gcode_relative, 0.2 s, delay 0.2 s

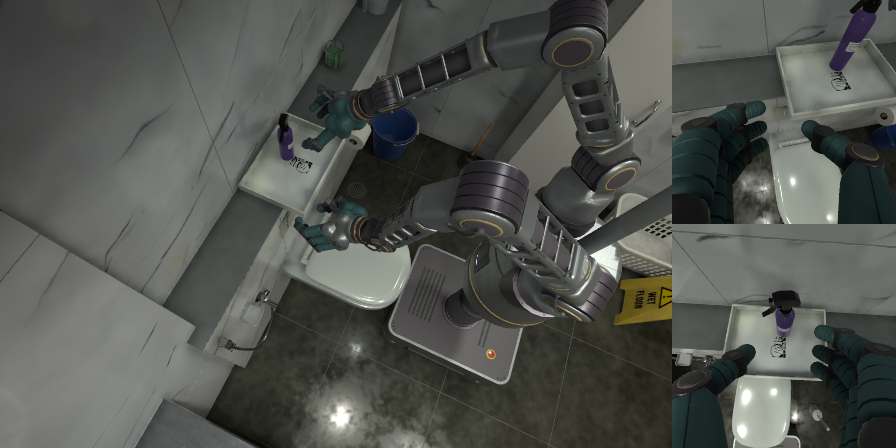R 870 -75 1170, 61 1 -80, 5 -100 3, 99, tips 0 -65 232, 37 63 234, 0 62 235, -37 63 234. L 750 176 1043, 71 -16 -69, -19 -98 3, 60, tips 0 45 232, 37 -43 234, 0 -43 235, -37 -43 235. Camera 515 681 2305, 12 -38 -92, -91 -42 5

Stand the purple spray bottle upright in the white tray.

M2
